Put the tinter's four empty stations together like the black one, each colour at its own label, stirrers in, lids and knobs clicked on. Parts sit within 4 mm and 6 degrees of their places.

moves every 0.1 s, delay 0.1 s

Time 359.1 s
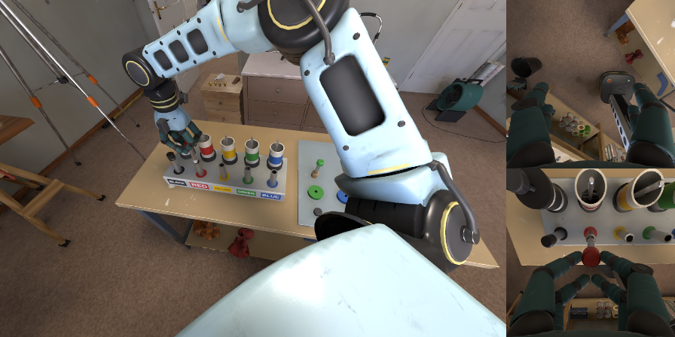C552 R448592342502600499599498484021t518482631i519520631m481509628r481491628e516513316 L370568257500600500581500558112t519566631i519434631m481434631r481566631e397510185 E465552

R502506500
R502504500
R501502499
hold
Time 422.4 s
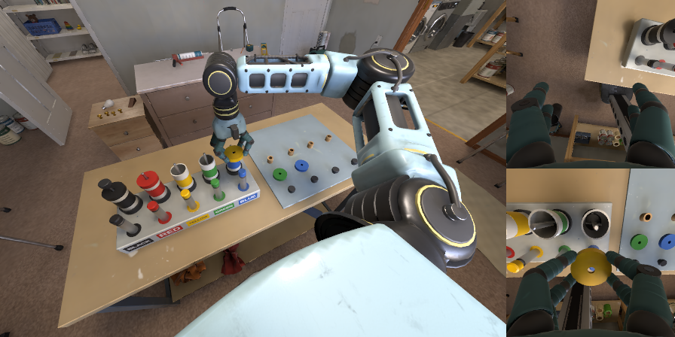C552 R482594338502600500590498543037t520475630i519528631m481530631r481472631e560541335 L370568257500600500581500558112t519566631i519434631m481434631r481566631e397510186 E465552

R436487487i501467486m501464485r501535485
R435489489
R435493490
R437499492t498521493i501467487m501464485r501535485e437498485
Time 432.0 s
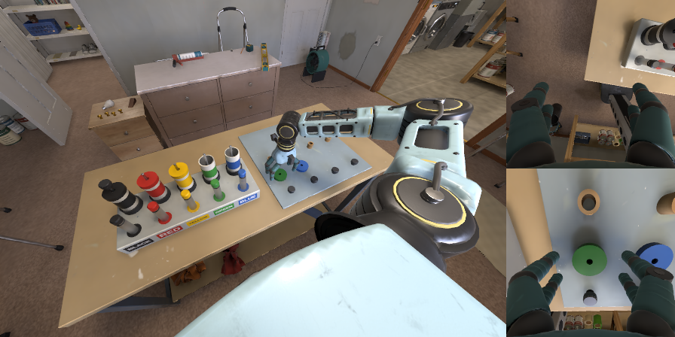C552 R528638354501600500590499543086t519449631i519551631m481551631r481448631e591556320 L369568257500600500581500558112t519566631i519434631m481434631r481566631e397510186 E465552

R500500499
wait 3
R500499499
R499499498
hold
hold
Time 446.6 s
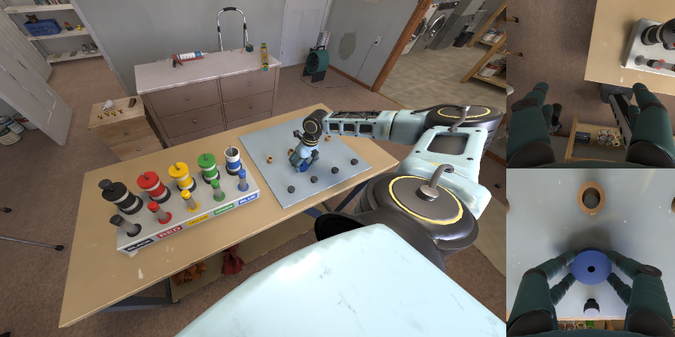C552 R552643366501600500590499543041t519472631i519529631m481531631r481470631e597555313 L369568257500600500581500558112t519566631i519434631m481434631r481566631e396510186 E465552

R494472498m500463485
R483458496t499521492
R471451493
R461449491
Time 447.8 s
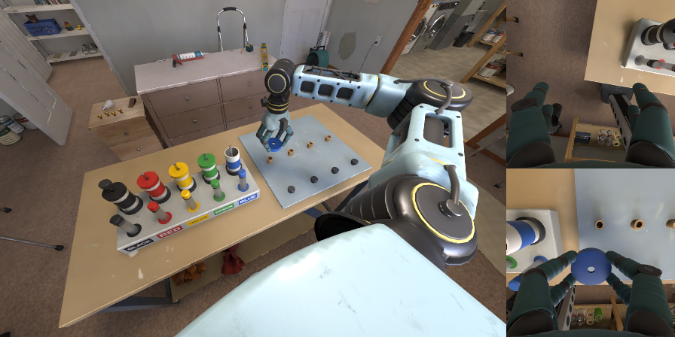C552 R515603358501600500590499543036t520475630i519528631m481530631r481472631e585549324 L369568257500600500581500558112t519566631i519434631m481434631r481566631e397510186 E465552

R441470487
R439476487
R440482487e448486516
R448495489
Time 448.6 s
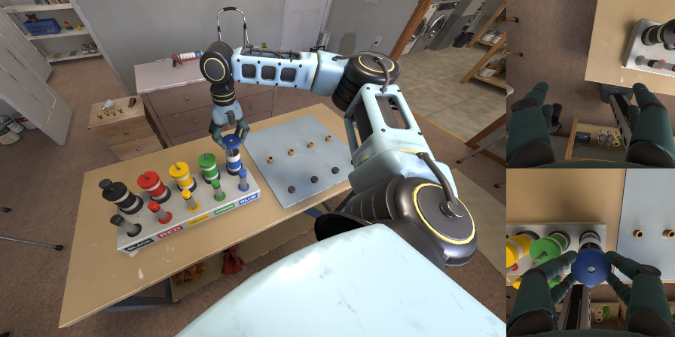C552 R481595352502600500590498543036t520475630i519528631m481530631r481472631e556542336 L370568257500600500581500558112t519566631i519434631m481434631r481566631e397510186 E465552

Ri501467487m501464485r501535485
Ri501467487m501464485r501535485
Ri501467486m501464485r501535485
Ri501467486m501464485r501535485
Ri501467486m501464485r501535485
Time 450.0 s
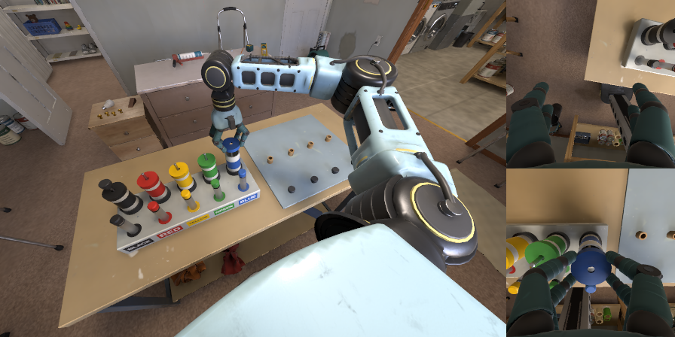C552 R481598352501600500590499543037t519474630i519527631m481530631r481472631e555544336 L370568257500600500581500558112t519566631i519434631m481434631r481566631e397510185 E465552

R501500499i502467486m502464485r502535485
R500501499i502467487m502464485r502535485
R500503499i502467487m502464485r502535485
R500505499i502467487m502464485r502535485
R501506499i502467487m502464485r502535485
R501506499i502467487m502464485r502535485
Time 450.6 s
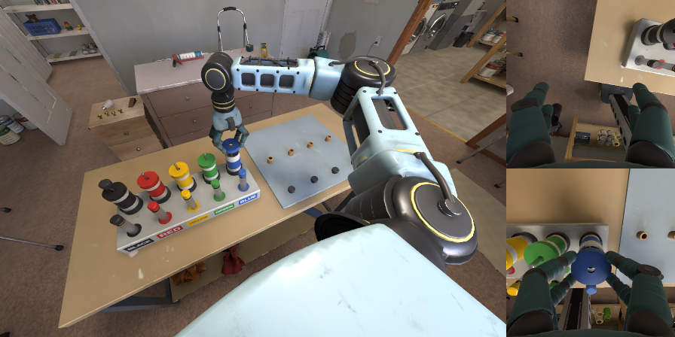C552 R481599352501600500590499543037t519474630i519528631m481530631r481472631e555544336 L370568257500600500581500558112t519566631i519434631m481434631r481566631e397510185 E465552

R501506499i502467487m502464485r502535485
R501506499i502467487m502464485r502535485
R501507500i502467487m502464485r502535485
R502507500i502467487m502464485r502535485
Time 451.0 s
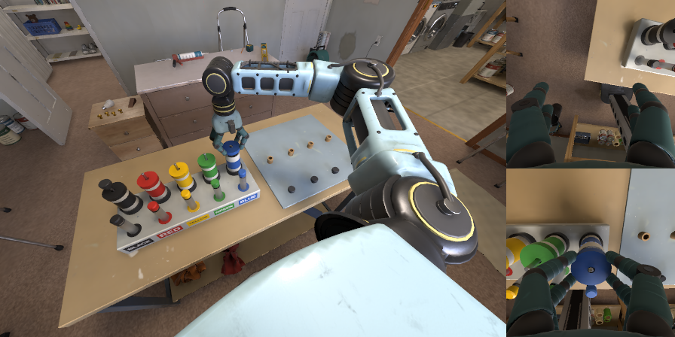C552 R481601352501600500590499543037t519474630i519528631m481530631r481472631e555545336 L370568257500600500581500558112t519566631i519434631m481434631r481566631e397510185 E465552

R502507500i502467487m502464485r502535485
R502507499i502467487m502464485r502535485
R501507499i502467487m502464485r502535485
R501507499i502467487m502464485r502535485
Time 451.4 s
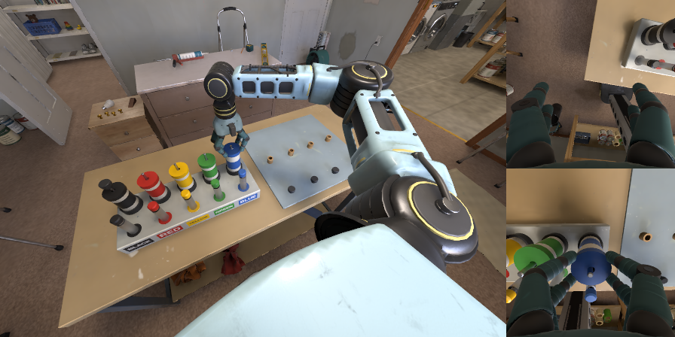C552 R481604352501600500590499543037t519474630i519528631m481530631r481472631e555546336 L370568257500600500581500558112t519566631i519434631m481434631r481566631e397510185 E465552

R501506499i502467487m502464485r502535485
R501506499i502467487m502464485r502535485
Ri502467487m502464485r502535485
Ri502467487m502464485r502535485
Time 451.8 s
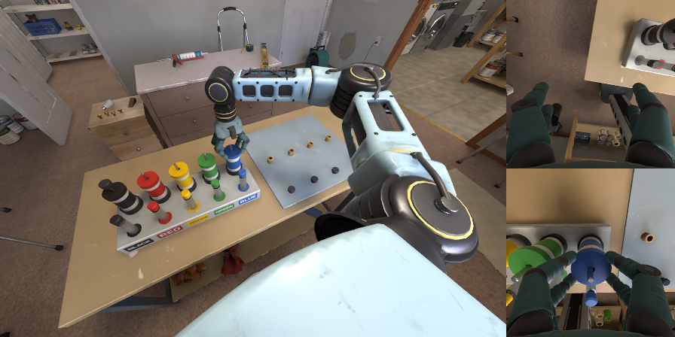C552 R481606352501600500590499543037t519474630i519528631m481530631r481472631e556547336 L370568257500600500581500558112t519566631i519434631m481434631r481566631e397510185 E465552

Ri502467487m502464485r502535485
Ri502467487m502464485r502535485
Ri502467487m502464485r502535485
Ri503467487m502464485r502535485
R501501499i503467487m503464485r503535485
R501503499i503467487m503464485r503535485
R501506499i503467487m503464485r503535485
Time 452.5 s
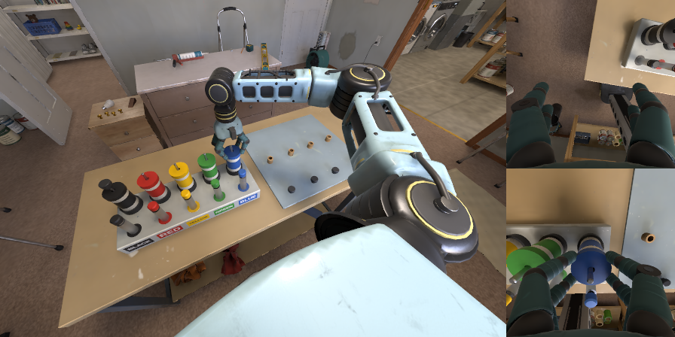C552 R481607352501600500590499543037t519474630i519528631m481530631r481472631e555547336 L370568257500600500581500558112t519566631i519434631m481434631r481566631e397510185 E465552

R501507500i503467487m503464485r503535485
R501509500i503467487m503464485r503535485
R501511500i503467487m503464485r503535485
R501513500i503467487m503464485r503535485
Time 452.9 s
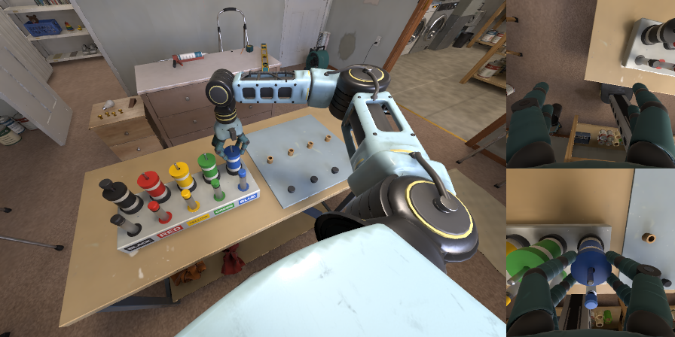C552 R481608352501600500590499543037t519474630i519528631m481530631r481472631e555548337 L370568257500600500581500558112t519566631i519434631m481434631r481566631e397510186 E465552

R501515500t499521493i500466486m500464486
R501501501500500500500
R501500500
hold
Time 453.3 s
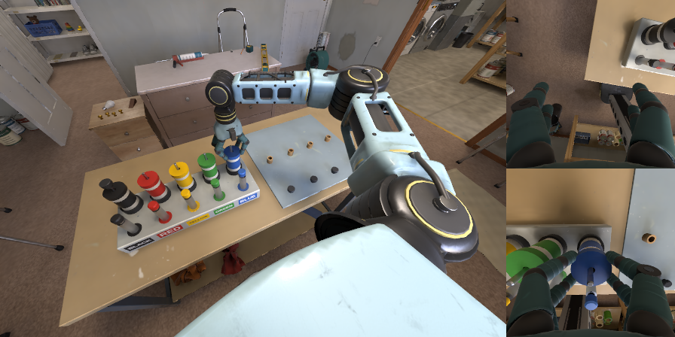C552 R480608353501600501590499543037t520475630i519528631m481530631r481472631e555548337 L369568258500600500581500558112t519566631i519434631m481434631r481566631e397510187 E465552

hold
hold
hold
Rt499520493i500468487m500465487r500533487
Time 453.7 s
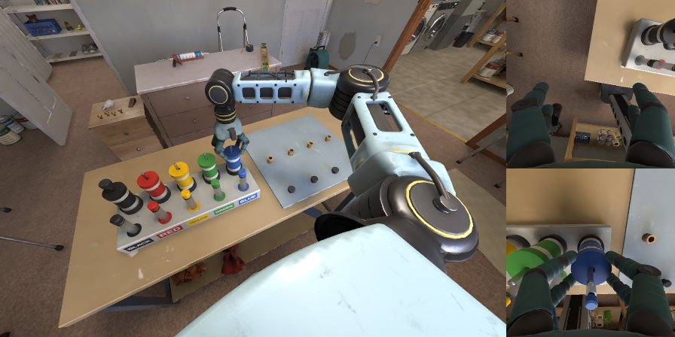C552 R481607352501600500590499543036t520475630i519528631m481530631r481472631e555548337 L369568257500600500581500558112t519566631i519434631m481434631r481566631e397510186 E465552

Rt499510498i500484496m500483496r500517496
R501501499t500499500i500501500m500501500r500499500
R501500499t500498500i500502500m500502500r500498500
Rt500496500i500503500m500504500r500496500
R502499499t499488500i500510500m500511500r500489500
R502496499t499484500i500513500m500513500r500486500
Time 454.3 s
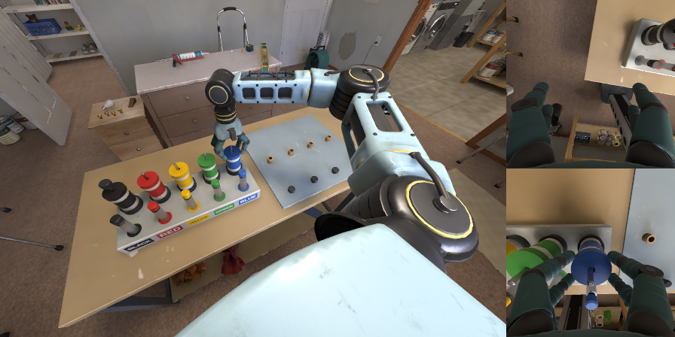C552 R481607352501600500590499543045t520471630i519532631m481534631r481468631e555548336 L370568257500600500581500558112t519566631i519434631m481434631r481566631e397510186 E465552

R501485499t499489500i500510500m500507500r500491500
R501472499t499496501i500504500m500501500r500497500
R505461498
R512458495
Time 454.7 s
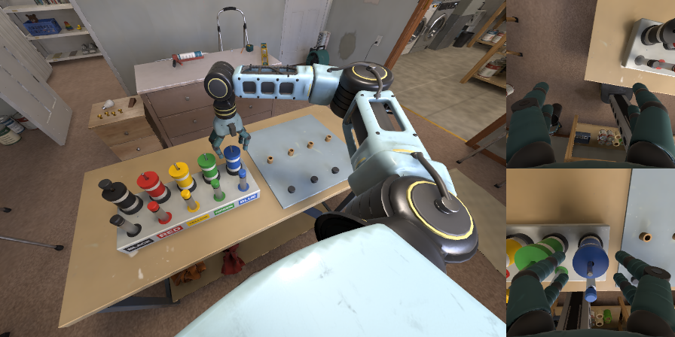C552 R481602352501600501590499543068t519458631i519542631m481543631r481458631e556547336 L370568257500600500581500558112t519566631i519434631m481434631r481566631e397510185 E465552

R527467489
R542481484
R553499480e549503485
R557513479
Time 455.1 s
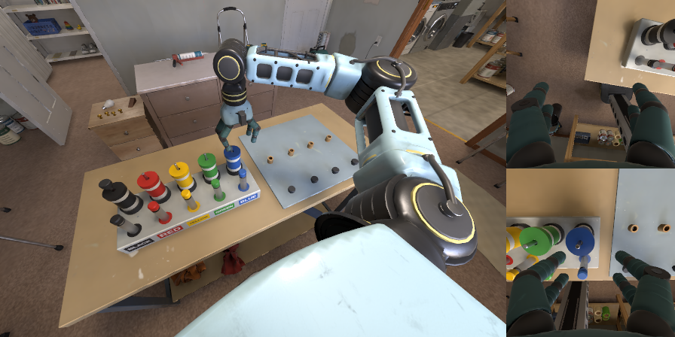C552 R490592348500600501590499543068t518458631i519542631m481542631r481458631e563544334 L370568257500600500581500558112t519566631i519434631m481434631r481566631e397510185 E465552

R557524478
R555532478
R553536479
R551539480
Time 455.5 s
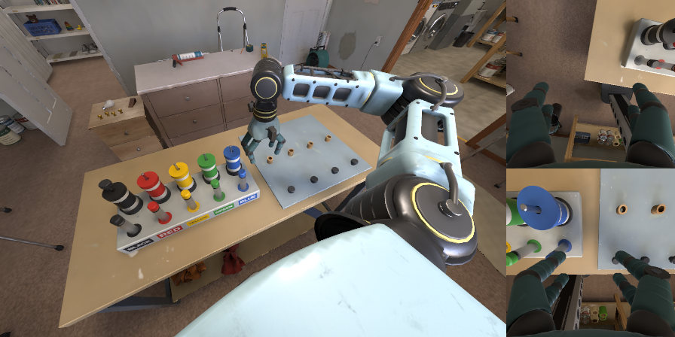C552 R509600341500600501590499543068t518458631i519542631m481542631r481458631e582548327 L369568257500600500581500558112t519566631i519434631m481434631r481566631e397510186 E465552

R549542481
R546544481
R544547482
R540548484
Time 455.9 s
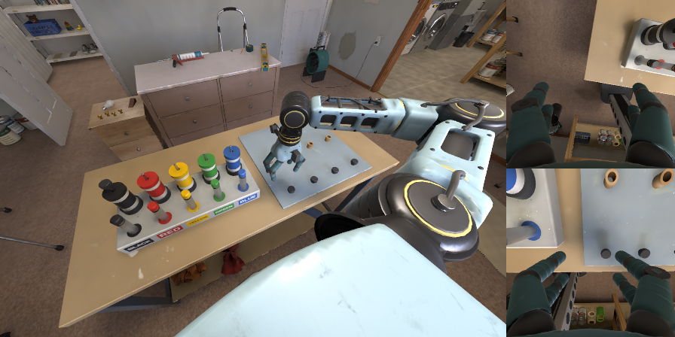C552 R525615335500600501590499543067t518458631i519542631m481542631r481458631e597553314 L369568257500600500581500558112t519566631i519434631m481434631r481566631e396510186 E465552

R534547486
R528544489e511504479
R519535492
R511526495
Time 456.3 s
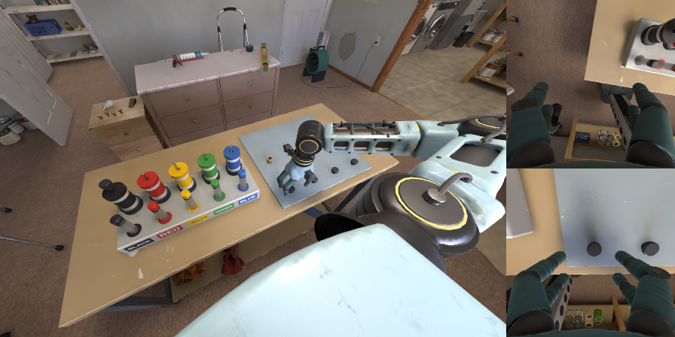C552 R537631331501600500590499543067t518458631i519542631m481542631r481458631e604554304 L369568258500600500581500558112t519566631i519434631m481434631r481566631e396510186 E465552

R505514497
hold
hold
hold
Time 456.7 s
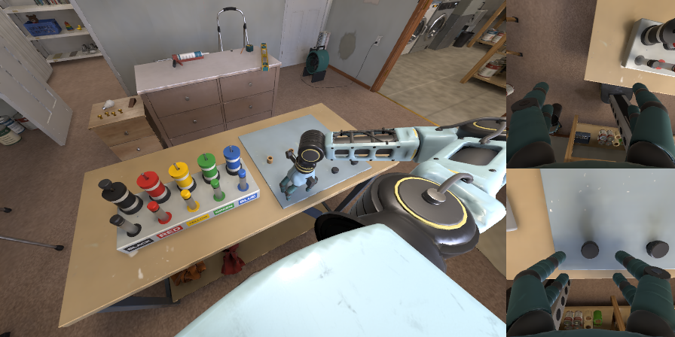C552 R539636330501600500590499543067t518458631i519542631m481542631r481458631e605555302 L369568258500600500581500558112t519566631i519434631m481434631r481566631e397510186 E465552

hold
R500500500
R500504500t500511500i500488500m500488500r500512500
R500510500
R500514499t500511500i500488500m500488500r500512500
R500514499t500512500i500488500m500488500r500512500
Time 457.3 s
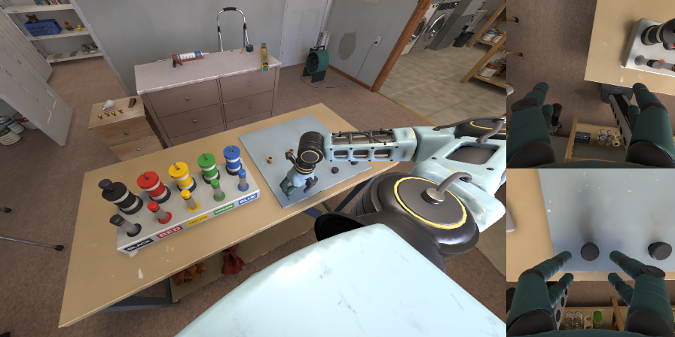C552 R539638331501600500590499543049t518467632i519533631m481533631r481467631e604555303 L369568258500600500581500558112t519566631i519434631m481434631r481566631e397510186 E465552

R500511499t500513500i500488500m500488500r500512500
Rt500512500i500488500m500488500r500512500
Rt500504499i500495499m500495499r500504499
Rt500507497i500489496m500489496r500510496
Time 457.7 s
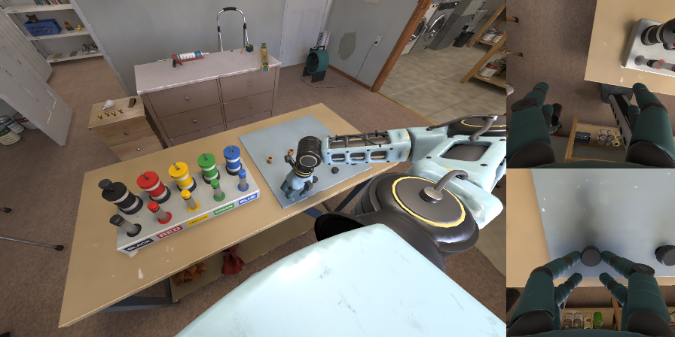C552 R539641330501600500590499543025t518480632i519521632m481520631r481480631e603555305 L369568258500600500581500558112t519566631i519434631m481434631r481566631e397510186 E465552

Rt500513495i500480492m500483493r500517493
Rt500515494i500477491m500481492r500519492
Rm500487494
Rt500516494i500476490
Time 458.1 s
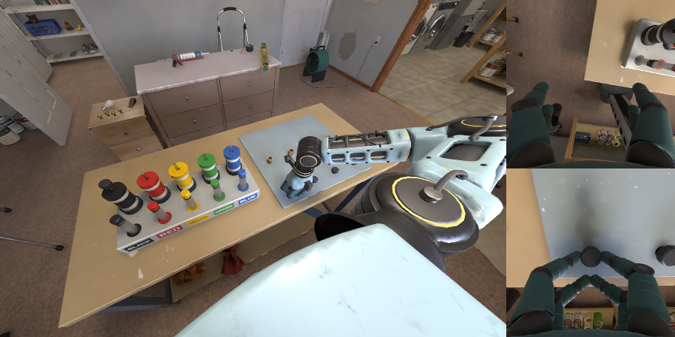C552 R538641330501600500590499543022t518482631i519520631m481506626r481493626e603555305 L369568258500600500581500558112t519566631i519434631m481434631r481566631e396510186 E465552

R500491499m500492497r500508497
R499476500t500515495
R493460500
R485448501
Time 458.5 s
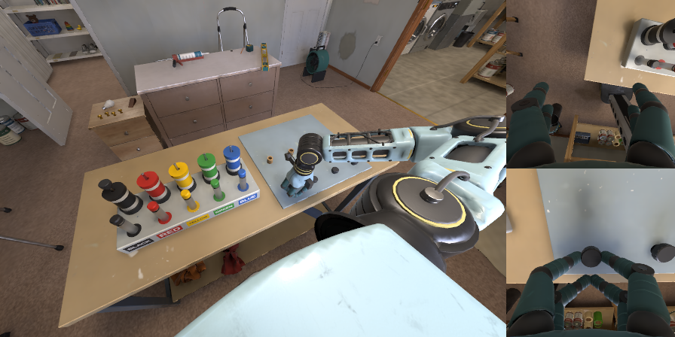C552 R538639330501600500590499543022t518482630i519520631m481506626r481494626e604555304 L369568258500600500581500558112t519566631i519434631m481434631r481566631e397510186 E465552

R474443503
R464444504
R455448504
R449453504
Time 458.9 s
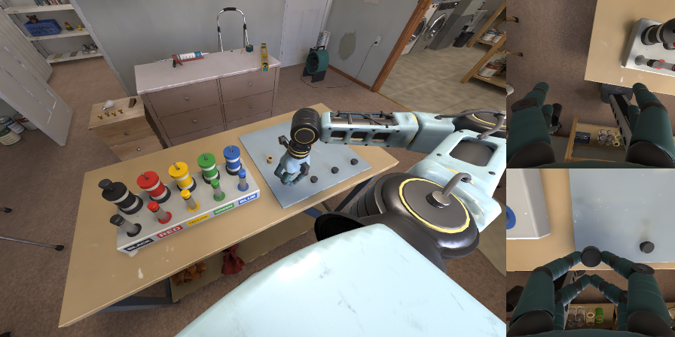C552 R529618332501600501590499543022t518482631i519520631m481506627r481494627e602554307 L369568258500600500581500558112t519566631i519434631m481434631r481566631e396510186 E465552

R444457503
R441461502e448484545
R439464500e443480541
R439467499
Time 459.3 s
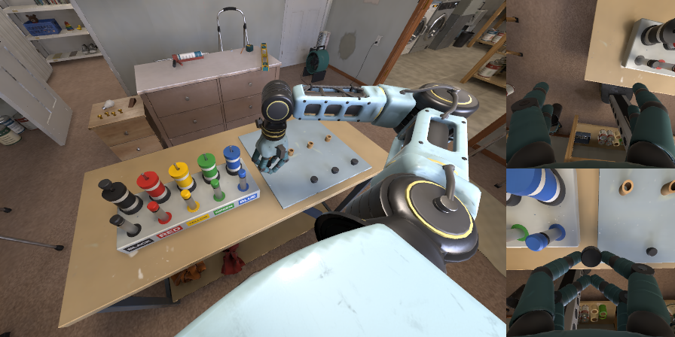C552 R512605333501600500590499543022t518482631i519520631m481506627r481494627e588551322 L369568258500600500581500558112t519566631i519434631m481434631r481566631e397510186 E465552

R438470498
R437472497
R436474496
R435476494
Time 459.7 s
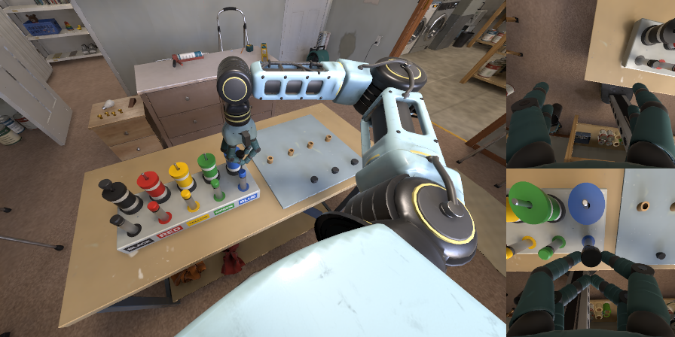C552 R491595333502600500590498543022t518482631i519520631m481506627r481494627e567544333 L370568257500600500581500558112t519566631i519434631m481434631r481566631e397510186 E465552

R435477492e434484505
R435479490e434484499
R434481489e433485493
R434484487
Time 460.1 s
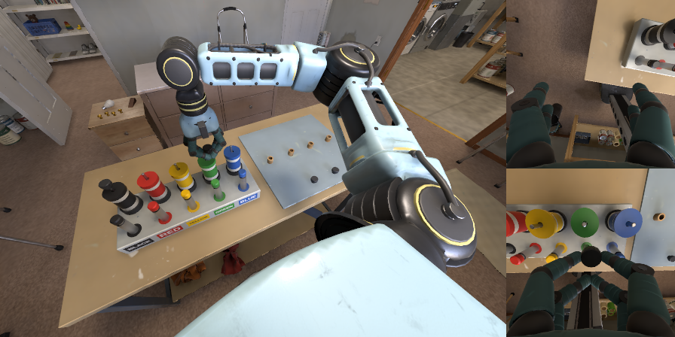C552 R466586330502600500590498543022t518482631i519520631m481506627r481494627e544539336 L370568257500600500581500558112t519566631i519434631m481434631r481566631e397510185 E465552

R434486485
R435489482
R436495479
R438503475
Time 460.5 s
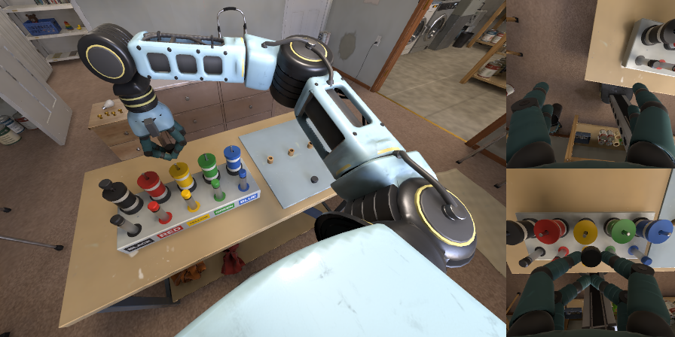C552 R443581325502600500590498543022t518482631i519520631m481506627r481494627e521535330 L370568257500600500581500558112t519566631i519434631m481434631r481566631e397510185 E465552

R446514475
R458527477e459512472
R473533484
R487531491
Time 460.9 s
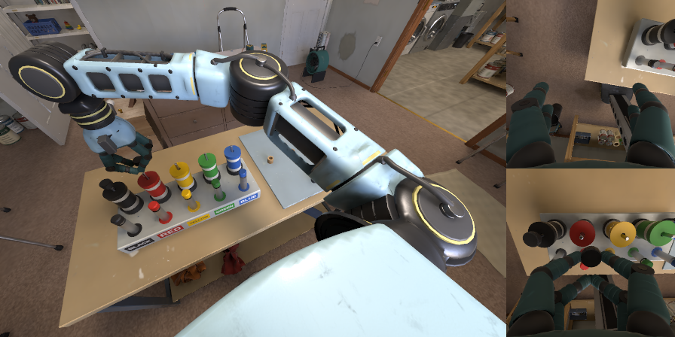C552 R425586317502600500590498543022t518482631i519520631m481506627r481494627e502537320 L370568257500600500581500558112t519566631i519434631m481434631r481566631e398510186 E465552

R496523497
hold
hold
hold
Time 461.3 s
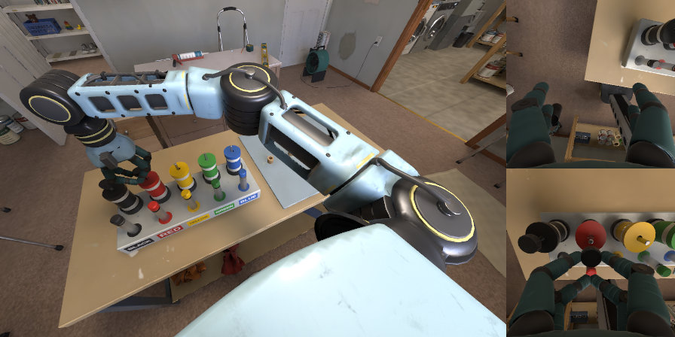C552 R422594315501600500590499543022t518482631i519520631m481506627r481494627e498541317 L370568257500600500581500558112t519566631i519434631m481434631r481566631e397510186 E465552

hold
hold
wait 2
R502500501
hold
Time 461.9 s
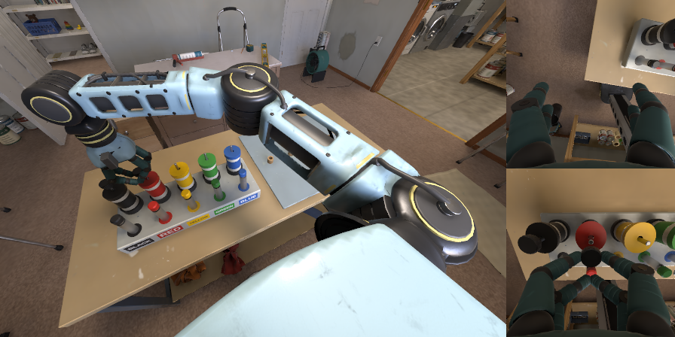C552 R422594315501600501590499543022t518482631i519520631m481506627r481494627e499541318 L370568257500600500581500558112t519566631i519434631m481434631r481566631e397510186 E465552

hold
R502499500
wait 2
R502500500
R501500502
R499501504
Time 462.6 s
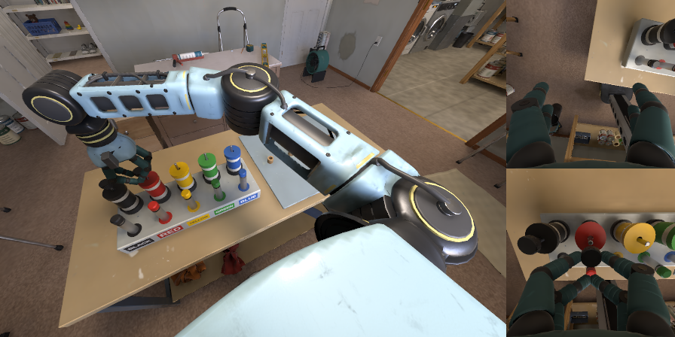C552 R422594316501600501590499543022t518482631i519520631m481506627r481494627e499541318 L370568257500600500581500558112t519566631i519434631m481434631r481566631e397510186 E465552

R498501506
R498501506
R499502506
R500503504
